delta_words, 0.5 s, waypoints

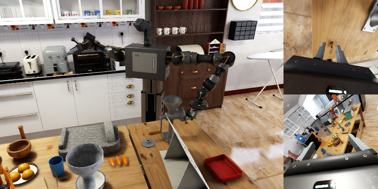R -584 372 1623, -54 21 -81, -70 41 58, 110. L 397 843 1469, -31 95 -7, -92 -32 -21, 34. Base. Camera 926, 0 41 91, 100 1 0

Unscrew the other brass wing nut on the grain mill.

R right 0 tipaway 0 L right 49 up 42 near 35 tipnear 7 ccw 1 tipleft 24 B500500500
